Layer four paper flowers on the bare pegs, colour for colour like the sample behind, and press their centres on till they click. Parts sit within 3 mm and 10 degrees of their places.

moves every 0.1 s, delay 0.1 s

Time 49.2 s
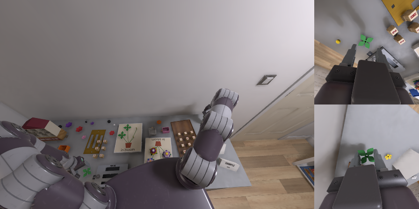C550 R606692377500600501562500422041e579586335 L388700287500600500587500550059e394573281 E483550

R448493492500499500500 L500512499500508500500
R447497492500498500500 L500506499
R448498492
R448499492
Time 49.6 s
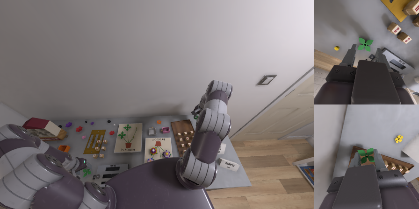C550 R583691374501600501564500423041e567577336 L389704286500600500590500544059e395577281 E483550

R447499492500499501500
R447498492
R447498492499499501500
R447499492
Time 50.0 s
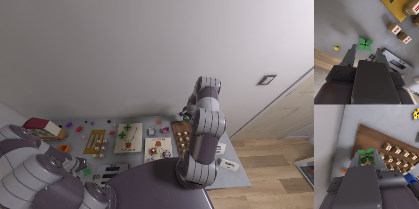C550 R561690371501600500565500424041e553573337 L389704286500600500590500544059e395577281 E483550

R448499493500499501500
R448499493
R447498492500499500500
R448498492500498500500
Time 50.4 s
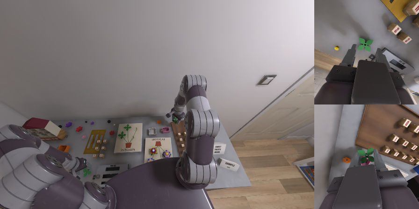C550 R538690369501600500566500425041e538571337 L389704286500600500590500544059e395577281 E483550

R448499492
R447499493500499501500
R448499493
R448499493500499501500
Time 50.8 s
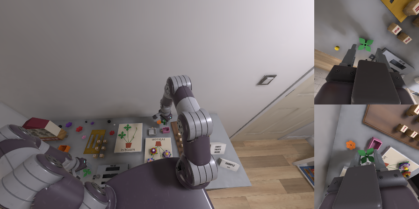C550 R515690366501600500567500426041e523571334 L389704286500600500590500544059e395577281 E483550

R448499493
R448498493500499501500
R448498493500498501500
R448499492
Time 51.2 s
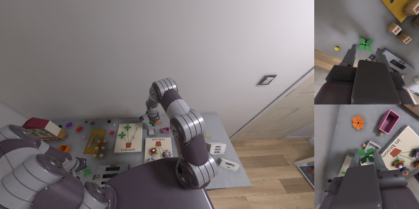C550 R493689364501600500569499428041e509573331 L389704286500600500590500544059e396577281 E483550

R448499493
R451499493500499501500
R455499494
R465499495500499501500
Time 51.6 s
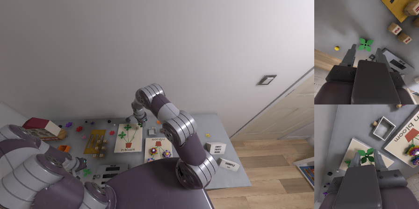C550 R471689362501600500570500428041e497578327 L389704286500600500590500544059e396577281 E483550

R475499496
R486499497
hold
hold
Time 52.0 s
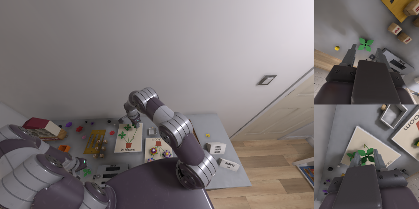C550 R464689361500600500570500429041e494580325 L389704286500600500590500544059e396577281 E483550

hold
L501499499
hold
R502499500
hold
R502499500
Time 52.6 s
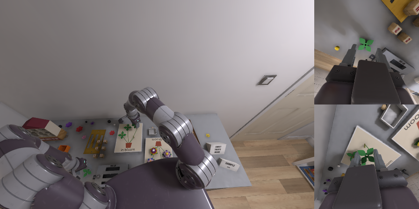C550 R464689361500600500570500429041e494580325 L389704286500600500590500544059e396577281 E483550

hold
hold
L500510498
L498520497
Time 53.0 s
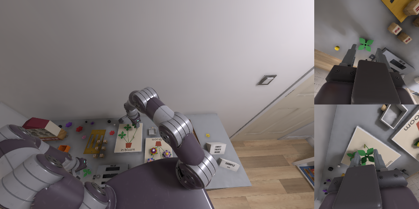C550 R464689361500600500570500429041e494580325 L389706286500600500590500544059e395579281 E483550

L499521497
L500516499
Re500500500 L501510500e506513497
L501506500
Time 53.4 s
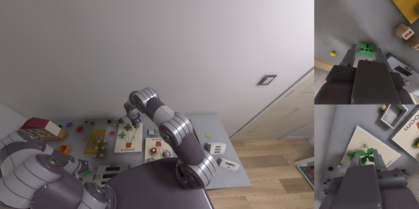C550 R464688361500600500570500429041e494579325 L388713286500600500590500544059e395586280 E483550

hold
hold
hold
hold
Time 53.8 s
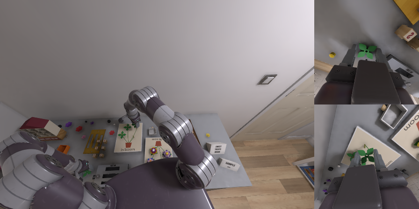C550 R464688361500600500570500429041e494579325 L388713286500600500590500544059e395586280 E483550

hold
L502499499
L503499499
hold
hold
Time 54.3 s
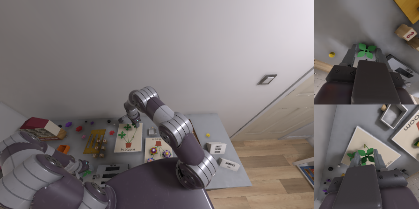C550 R464688361500600500570500429041e494579325 L389713286500600500590500544059e395586280 E483550

hold
L501498500500500500485
hold
L501499499
L501499499500500501497
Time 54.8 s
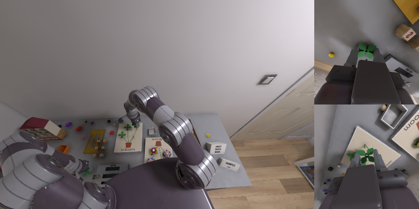C550 R464688361500600500570500429041e494579325 L389713286500600500590500544045e395586280 E483550

hold
hold
L501499500500500500496
L501499500500500500490
